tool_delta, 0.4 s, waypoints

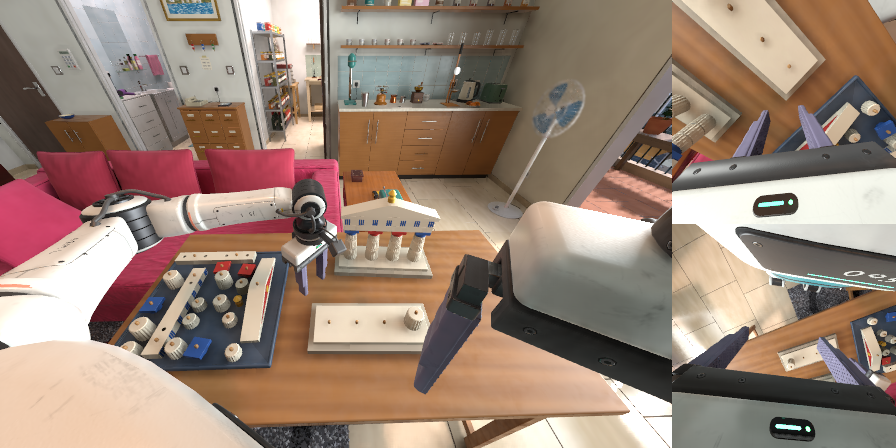R 138 220 41, 0 100 0, -87 0 49, 128. L -62 478 372, -4 100 5, -63 1 -77, 53. Base. Camera 593, 0 61 79, 100 0 0

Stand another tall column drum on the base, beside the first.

R500500500500500500500 L368563520499505488500 B500500500
